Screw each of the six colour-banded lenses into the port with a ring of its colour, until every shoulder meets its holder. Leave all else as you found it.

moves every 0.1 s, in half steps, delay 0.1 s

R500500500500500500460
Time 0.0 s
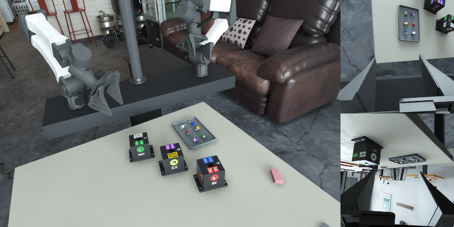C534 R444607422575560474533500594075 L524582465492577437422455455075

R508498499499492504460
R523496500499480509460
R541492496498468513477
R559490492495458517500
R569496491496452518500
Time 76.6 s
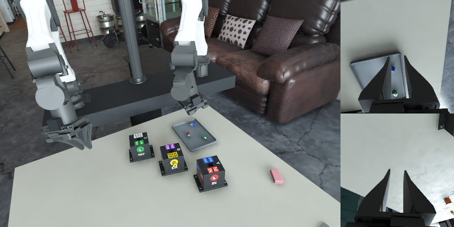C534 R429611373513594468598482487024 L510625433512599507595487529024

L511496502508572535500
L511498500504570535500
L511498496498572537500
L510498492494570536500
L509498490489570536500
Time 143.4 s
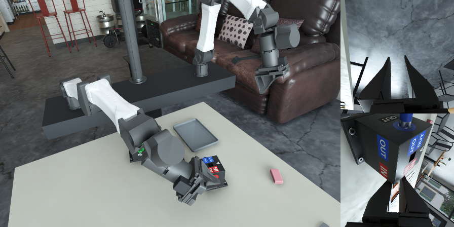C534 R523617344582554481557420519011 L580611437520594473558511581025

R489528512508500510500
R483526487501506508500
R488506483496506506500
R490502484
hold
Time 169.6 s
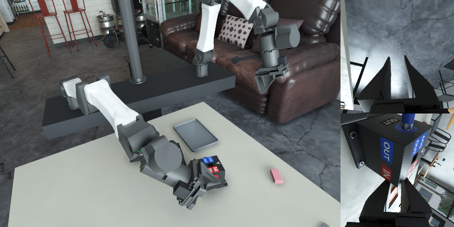C534 R521625346583554488555418513016 L580611437520594473558511581025

R479570531
R481576532
R484590533
R487600534519500523500
R494596532515500518500
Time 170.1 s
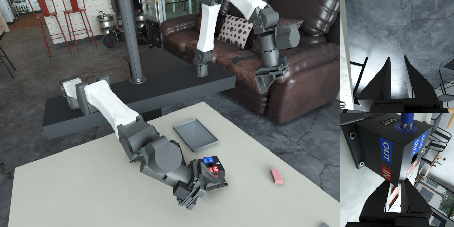C534 R522622345584552486553417514016 L580611437520594473558511581025

R504550524509498507500
R520484514497496492500
R532456525495488487500
R539434539497482484500
R534432543499482485500
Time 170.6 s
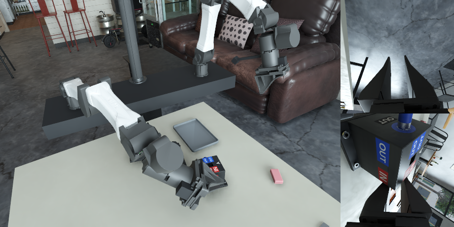C534 R524621345586549487550415516016 L580611437520594473558511581025

R527438546502482489500
R521442548505482490500
R522430545504482488500
R520428546
R516434541502484489500
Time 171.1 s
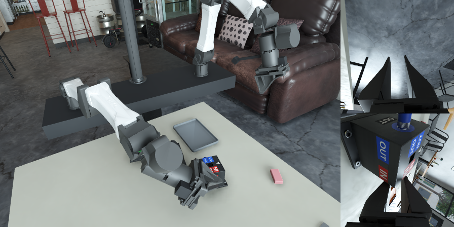C534 R523621346586550488551416515016 L580611437520594473558511581025

R497468522503492497500
R483504506506500504500
R476548517513502512500
R478574533518502521500
R476582534521502524500
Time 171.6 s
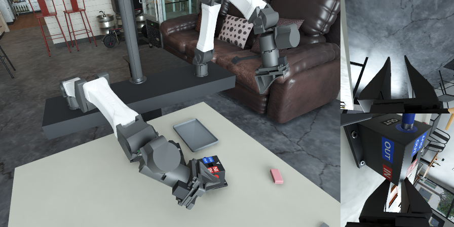C534 R521623346584552487554417514016 L580611437520594473558511581025

R478590533
R480598534
R485602535
R488608534520500521500
R493604534517500517500
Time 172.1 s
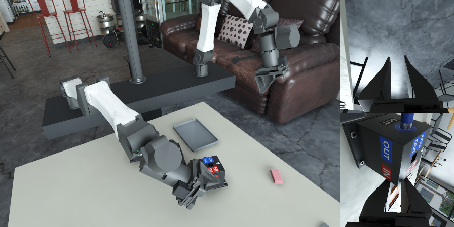C534 R523621345585551486552416515016 L580611437520594473558511581025

R505558526510500509500
R522488515498498494500
R531456527496490489500
R534438543499484485500
R533434546500482487500
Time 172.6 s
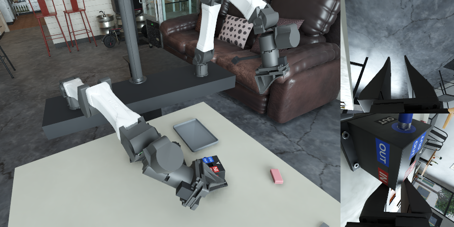C534 R524621346586548487550415516016 L580611437520594473558511581025

R527432546502482489500
R523430547
R523430547505482490500
R520426546
R520426546
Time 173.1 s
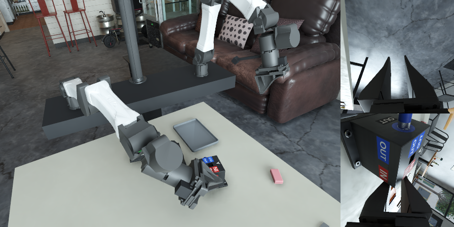C534 R523620346585550487552416516016 L580611437520594473558511581025

hold
R526430544503484484500
hold
R528432545
hold
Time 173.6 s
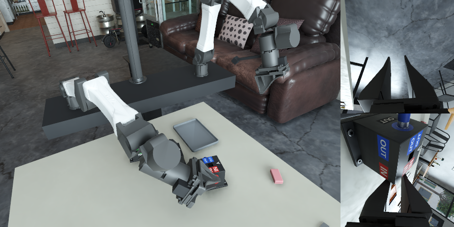C534 R522620346585551487552416515016 L580611437520594473558511581025

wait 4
R507472521504492494500
R487514507508500506500
R481554517513502514500
R480588533521500522500
R478596535523502524500
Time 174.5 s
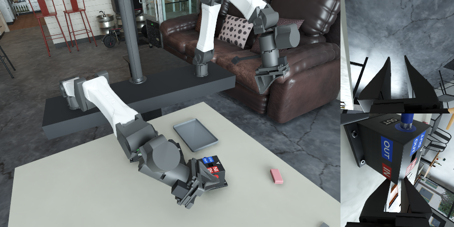C534 R521622346584552487554417514016 L580611437520594473558511581025

R482598534
R486600532
R490604533
R490610533518500521500
R493606534517500517500
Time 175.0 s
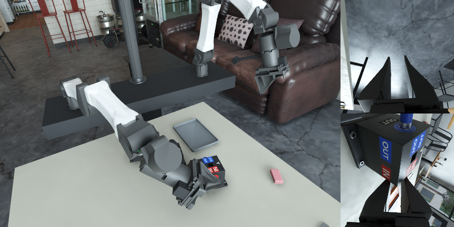C534 R522621345584552486553417514016 L580611437520594473558511581025

R501560527510498509500
R517494517499496496500
R528448526496490489500
R535430541497484486500
R532430544500482487500
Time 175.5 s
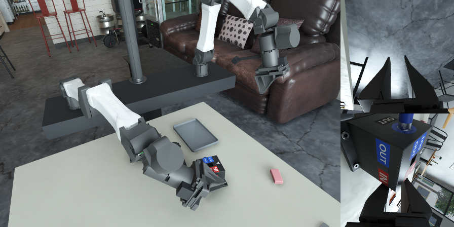C534 R525621345587548487550415516016 L580611437520594473558511581025

R528430545502482489500
R523432547505482490500
R522434550505482490500
R521428548
R515432543502484489500
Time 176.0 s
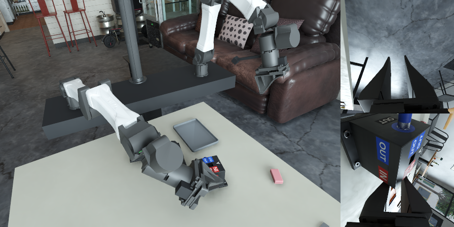C534 R523621346585550488552416515016 L580611437520594473558511581025

R501458521502492495500
R487498505503500501500
R485532512508502510500
R485568529517500519500
R482576527520502521500
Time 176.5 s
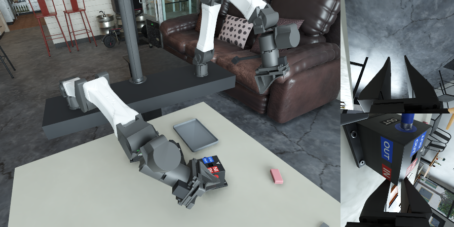C534 R521624346583554488555418513016 L580611437520594473558511581025

R480594533
R482600534
R487602534
R488606534519498519500
R493602534516498516500
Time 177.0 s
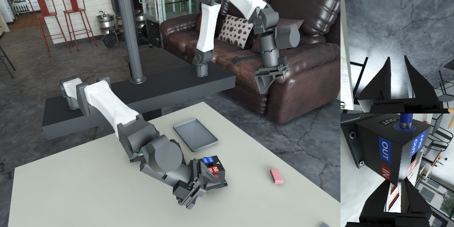C534 R522622345584553486554417513016 L580611437520594473558511581025

R505556526509498507500
R524488515498496494500
R533450529496490489500
R539438546499482485500
R538434548501480485500
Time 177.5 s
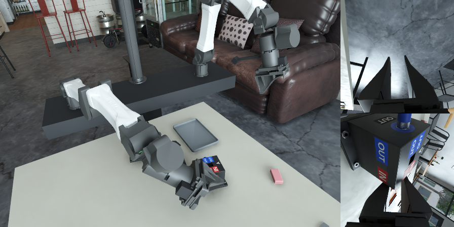C534 R524621345586549486551415515016 L580611437520594473558511581025

R534430548501480485500
R525438553504480488500
R523432553504480488500
R520424552
R520422544502484487500
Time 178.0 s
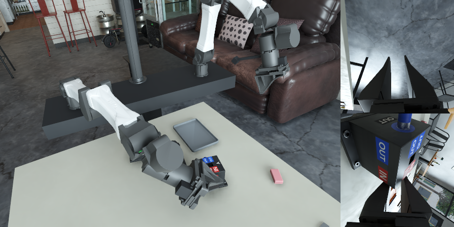C534 R523622346585551487553416515016 L580611437520594473558511581025

R508450523501492491500
R495486504501498497500
R492524513506500506500
R491546529513500514500
R486560528517500517500
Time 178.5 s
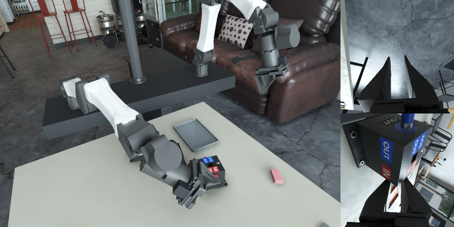C534 R521626347583555488556418512016 L580611437520594473558511581025

R485572531
R484592533522500520500
R487602534
R491604535521500518500
R494600536518498515500
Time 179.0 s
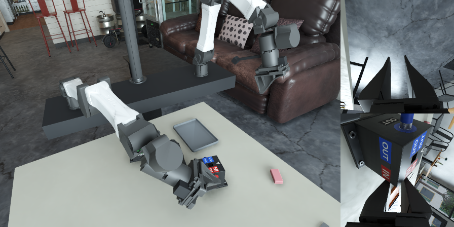C534 R523621345584552485554417514016 L580611437520594473558511581025

R505554528509498507500
R523488517498496494500
R533448529495488487500
R535432545499482485500
R533430546502480487500
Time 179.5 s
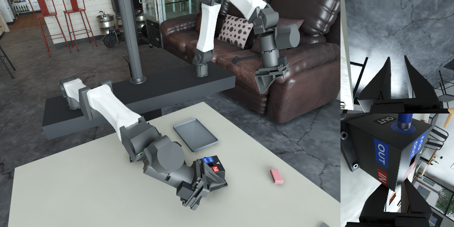C534 R525621345586549486550415516016 L580611437520594473558511581025

R528428545502480487500
R522434552505480490500
R518426553507482489500
R514430552
R514432546504484488500
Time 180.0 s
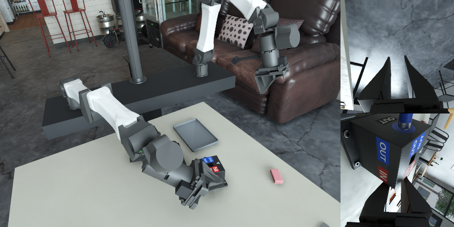C534 R524621345586550487552416516016 L580611437520594473558511581025

R502460523502492493500
R487496505504500501500
R483536512510500511500
R485558529515500518500
R483560525517500517500
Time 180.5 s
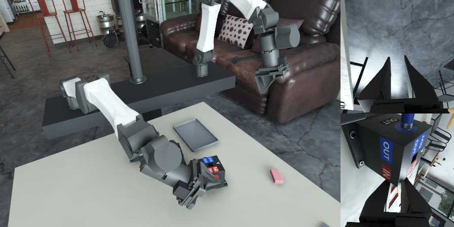C534 R520626347583555488556418512016 L580611437520594473558511581025

R484568527519500517500
R483586531
R484602533
R488604534519498519500
R491602535518498515500
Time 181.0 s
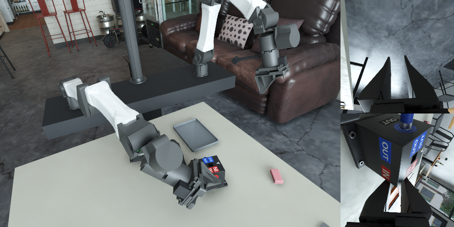C534 R523622345584553486554417514016 L580611437520594473558511581025

R505556526511498507500
R520500516501496497500
R533460527498490488500
R535448545502482487500
R532442548
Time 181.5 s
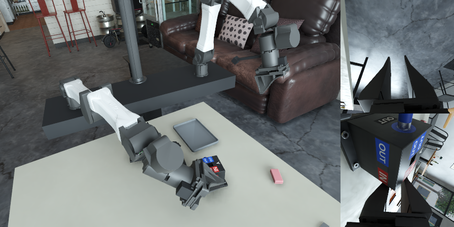C534 R525620344587548486550415517016 L580611437520594473558511581025

R529432547502482487500
R523430549504482488500
R520432552507482489500
R517428549
R518420547
